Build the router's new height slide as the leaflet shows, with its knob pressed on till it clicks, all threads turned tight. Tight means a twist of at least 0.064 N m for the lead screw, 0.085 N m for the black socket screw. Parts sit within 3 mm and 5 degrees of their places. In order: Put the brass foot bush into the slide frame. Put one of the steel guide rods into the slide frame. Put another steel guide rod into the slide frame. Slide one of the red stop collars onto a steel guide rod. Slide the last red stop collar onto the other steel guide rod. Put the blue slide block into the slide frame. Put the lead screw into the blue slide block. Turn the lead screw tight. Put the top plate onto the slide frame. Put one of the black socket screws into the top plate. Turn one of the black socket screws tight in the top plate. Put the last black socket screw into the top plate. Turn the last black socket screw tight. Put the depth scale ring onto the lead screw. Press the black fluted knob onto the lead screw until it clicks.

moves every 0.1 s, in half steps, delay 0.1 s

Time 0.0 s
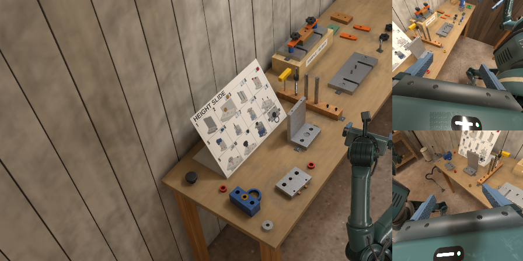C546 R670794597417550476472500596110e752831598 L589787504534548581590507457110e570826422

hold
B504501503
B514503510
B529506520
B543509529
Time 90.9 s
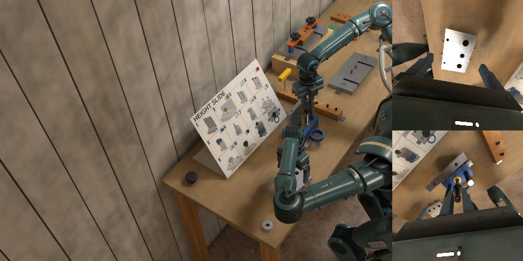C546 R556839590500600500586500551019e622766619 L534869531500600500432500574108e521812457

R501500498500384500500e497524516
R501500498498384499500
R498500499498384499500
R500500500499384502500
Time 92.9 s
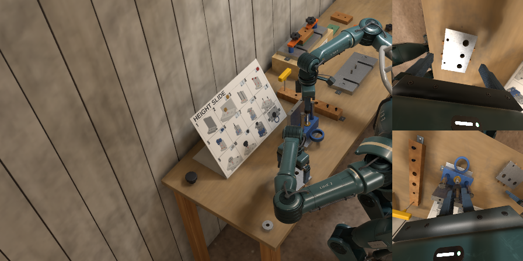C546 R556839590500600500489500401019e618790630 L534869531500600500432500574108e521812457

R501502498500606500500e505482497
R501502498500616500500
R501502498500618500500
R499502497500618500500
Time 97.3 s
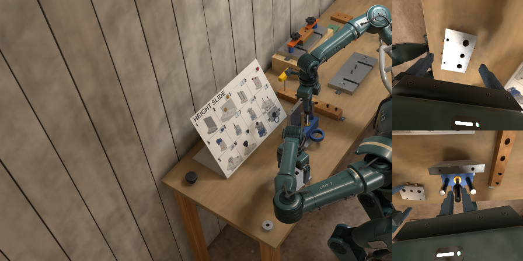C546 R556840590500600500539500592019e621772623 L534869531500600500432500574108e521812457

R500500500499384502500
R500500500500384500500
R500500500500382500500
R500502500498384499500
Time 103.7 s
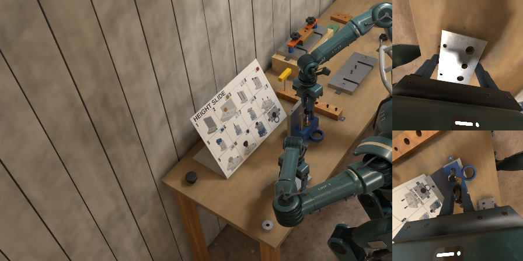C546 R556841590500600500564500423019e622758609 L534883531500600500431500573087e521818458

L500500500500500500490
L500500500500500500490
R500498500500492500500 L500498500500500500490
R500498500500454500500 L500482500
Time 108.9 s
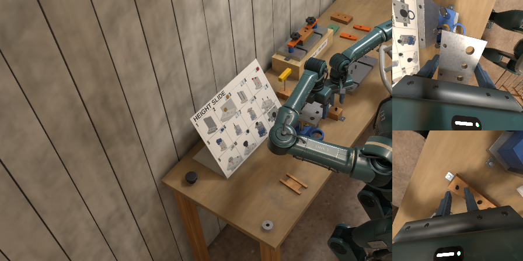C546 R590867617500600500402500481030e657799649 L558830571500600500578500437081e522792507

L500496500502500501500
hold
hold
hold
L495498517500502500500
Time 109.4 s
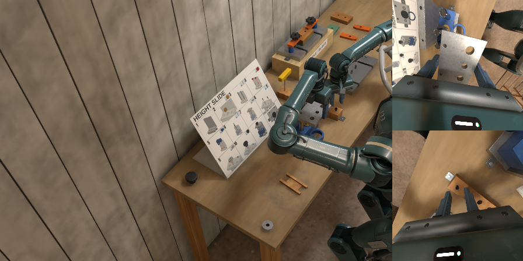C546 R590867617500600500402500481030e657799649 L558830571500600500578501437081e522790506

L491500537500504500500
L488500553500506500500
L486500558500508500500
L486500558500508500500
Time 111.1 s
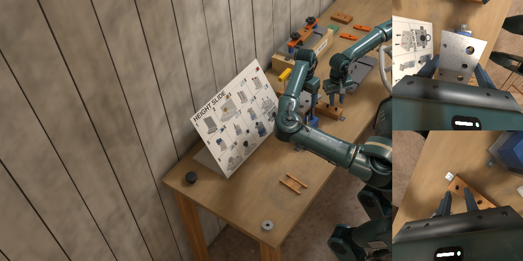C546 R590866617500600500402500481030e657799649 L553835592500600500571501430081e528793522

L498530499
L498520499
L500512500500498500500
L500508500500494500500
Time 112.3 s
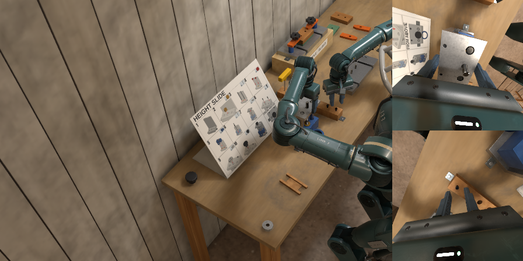C546 R590866617500600500402500481030e657799649 L552844592500600500578500438081e527797521

hold
hold
hold
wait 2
R502518501
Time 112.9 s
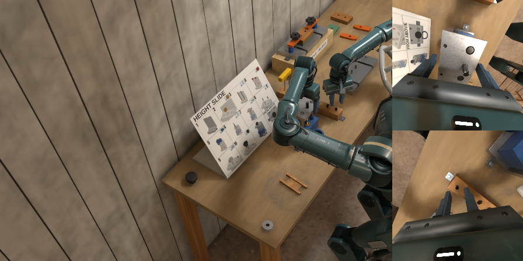C546 R590866617500600500402500481030e657799649 L552843592500600500578501438093e527797521

R502536501500500500494
R502542501
R500532500
R500518500
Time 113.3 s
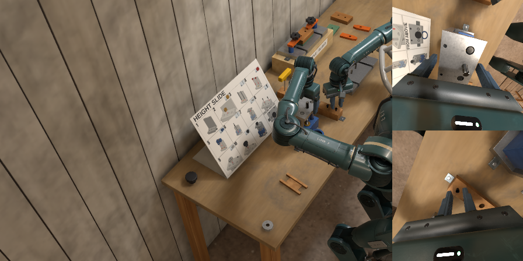C546 R591872618500600500402500481024e656802649 L552844592500600500578500438093e527797521

hold
hold
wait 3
R500500500500500500476
hold
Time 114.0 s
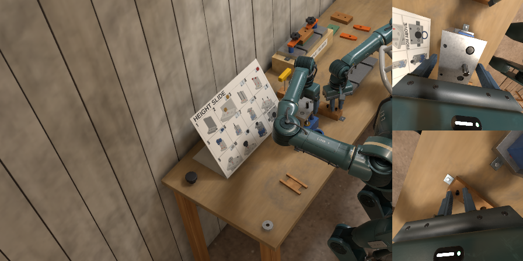C546 R591874618500600500402500481023e656803649 L552844592500600500578500438093e527797521

hold
hold
hold
hold
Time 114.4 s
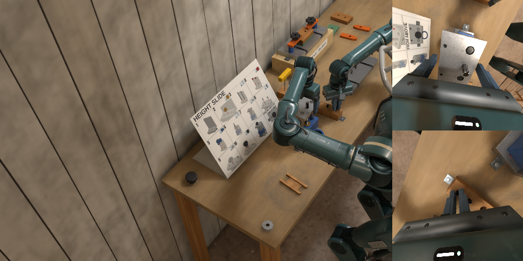C546 R591874618500600500402500481008e656803649 L552844592500600500578500438093e527797521

L500492500500500500508
L500476500
L500456500
L500442500
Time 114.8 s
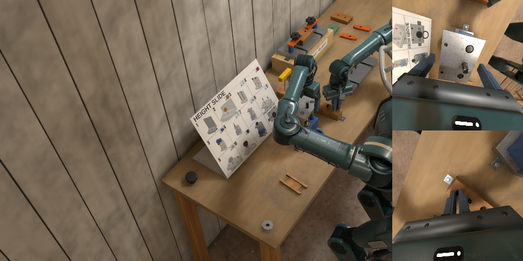C546 R591875618500600500402500481007e656803649 L552842592500600500578500438101e527796521

R500488500 L493440481500492500465
R500468500 L484450445503478499500
R492446498502498501500 L472468416506466495500
R477428493502494501500e485464493 L464488403508462496500
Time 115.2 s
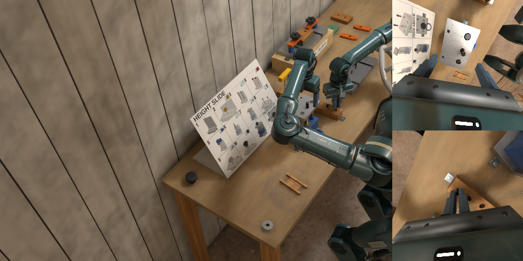C546 R591872618500600500402500481007e657802649 L551830587500600501582501443090e526791517

R461418490500488500500e470456488 L460506401506462495500
R454410486500484500500 L458516401506462495500
R449410482500482500500 L458524401508462496500
R446412479500480500500 L458528401507462498500e492520374
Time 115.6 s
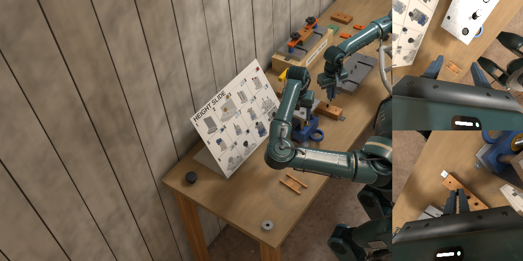C546 R583853615499600500404500472007e652794647 L542830564502600508596500471066e519793494

R440418477498478499500 L457532403507462498500
R435422473500476500500 L457534405507462498500
R430430470500476500500 L458538407506462500500
R423438465500476500500 L458542407506462500500
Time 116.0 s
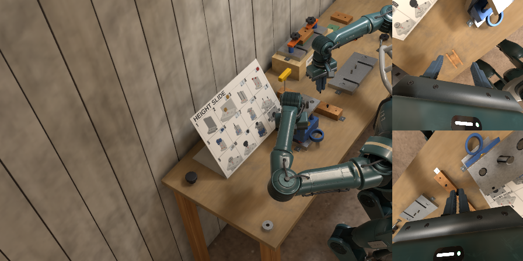C546 R570836610500600500410500456007e640786642 L533837544500599514600500498066e519799468

R418452460500476500500 L460546408506464500500
R412470453500476500500e420484441 L460548408506464500500
R413492450500480500500e421492437 L459548410506462502500
R420512448501484503500 L461550412508462502500
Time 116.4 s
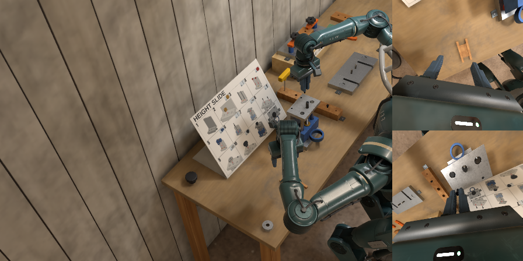C546 R555827602501600500418500443007e623782631 L526846527496598518598500522066e528806443

R437526453501486503500 L462554415507462504500
R456528465499490502500 L462556415507462504500
R475520480 L461554418507462504500
R488512490500498500500 L463556419507462504500
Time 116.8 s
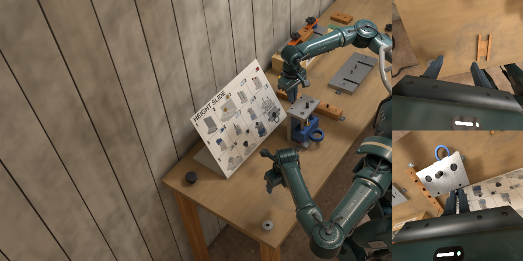C546 R541831592500600500424500435007e611784621 L516858507488597521586500551066e543810425

L464558422505462504500e564504455
R500502500 L463558423505464504500e557504466
L467550437505468506500e544502474
L475538452503476505500e529498482
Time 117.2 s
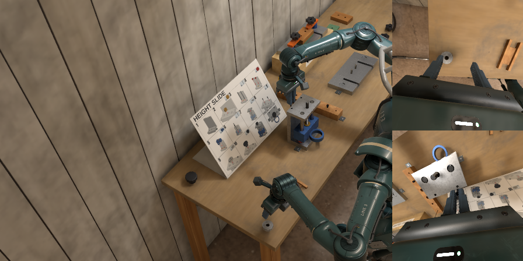C546 R540832591500600500425500434007e609785619 L509870490479596521570500571066e557810415

L486522471501486503500
L492510487
L499504497500498500500
hold
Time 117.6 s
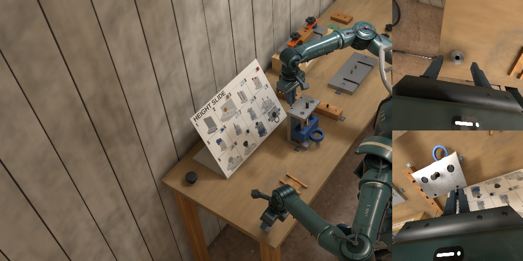C546 R540832591500600500425500434007e609785619 L506875485476595520563500578066e562810413

hold
hold
R501500496501500503500
R504504493503500503500
R504510495
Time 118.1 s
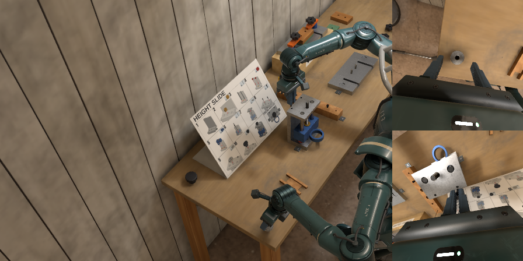C546 R540832591500600500425500434007e609785619 L506875485476595520563500578066e562810413

R503514499
R500518500
R500518500
hold
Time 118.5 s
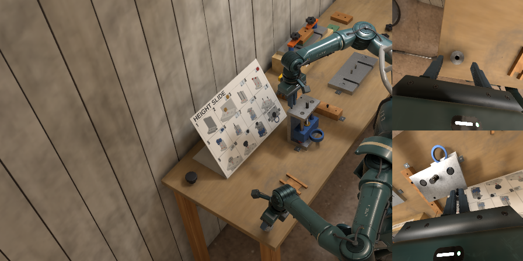C546 R541835591499600501425500434007e610786620 L506875485476595520563500578066e562810413

hold
hold
R500510500
R500518500
R499516502
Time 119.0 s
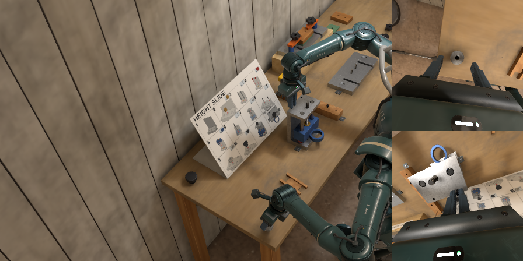C546 R541837590499600501425500434007e609787620 L506875485476595520563500578066e561810413

hold
hold
R497506501499544502500
R497506501499588502500
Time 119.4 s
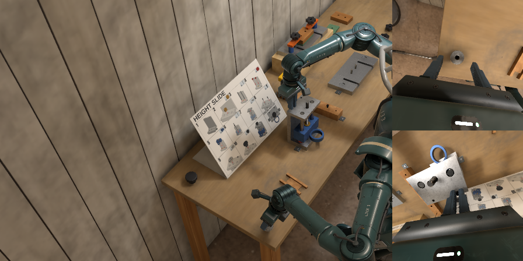C546 R541838590499600501425500434007e609787621 L506875485476595520563500578066e561810413

R497506501499610502500
R497506501499610502500e500480492
R497506501499610502500
R499506502501612503500
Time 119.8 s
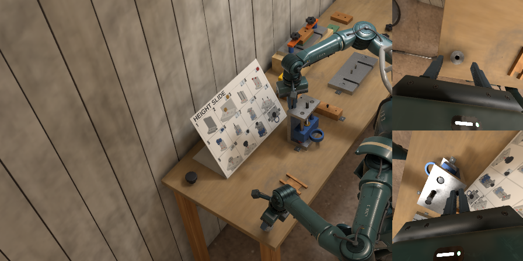C546 R541838590499600501401499487007e610785620 L506875485476595520563500578066e561810413

R499506502501610503500
R499506502499610502500
R499506502499610502500
R499506502500612500500
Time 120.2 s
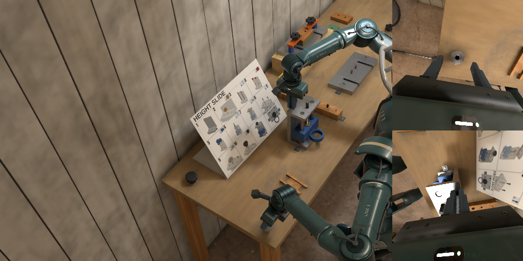C546 R541838590498600501427498568007e610781619 L506875485476595520563500578066e561810413

R501506503500610500500
R501506503499610502500e504478489
R502506501499610502500
R502506501500612500500
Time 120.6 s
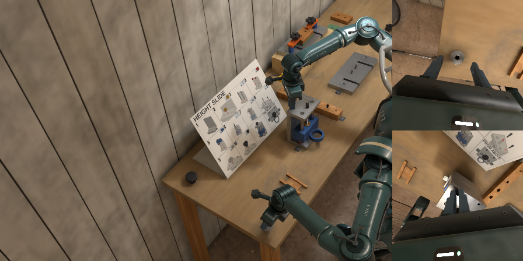C546 R541838591498600501496499600007e611778617 L506875485476595520563500578066e561810413

R502506501500612500500
R502506501500612500500
R502506501500610500500
R502506501500610500500
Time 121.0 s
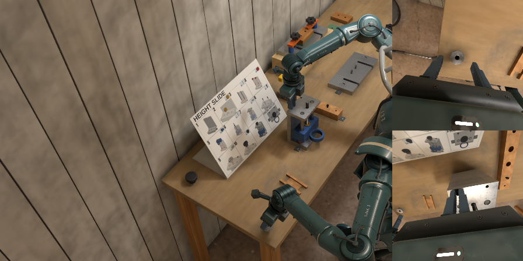C546 R541838591498600501561500579007e611774614 L506875485476595520563500578066e562810413

R500506500499610502500
R500506500499612502500e501474477
R500506500499612502500
R500506500500610500500
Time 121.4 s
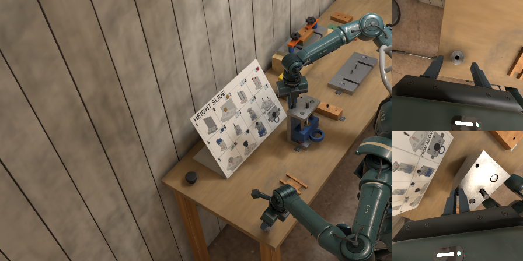C546 R541838591498600501600502503007e612769611 L506874485476595520563500578066e562810413

R500506500499612502500
R499506502501604503500
R499506502500568500500
R499506502500528500500
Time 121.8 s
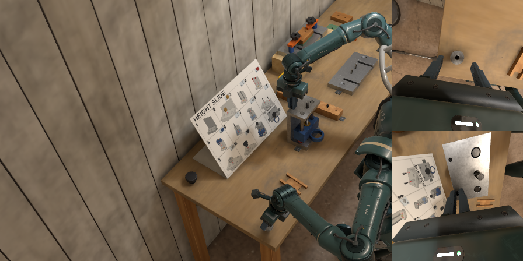C546 R541838590498600501579502439007e612765606 L506875485476595520563500578066e561810413

hold
hold
R500500500
hold
